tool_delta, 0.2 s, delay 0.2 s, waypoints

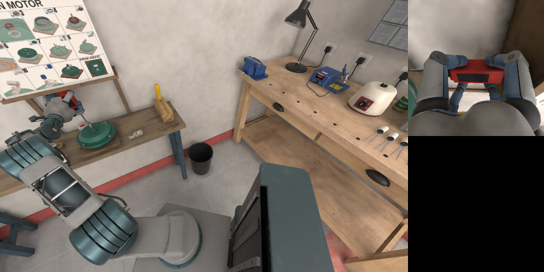R -677 462 670, -24 4 97, 68 -71 20, 57, tips 0 -38 157, 39 0 156, 0 38 156, -40 0 157. Base. Head -78 48. Camera 701, 0 74 67, 100 0 0

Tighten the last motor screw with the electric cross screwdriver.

R448555509505506500486t500528488i454497472m500454472r545497476 B500500500 E500500
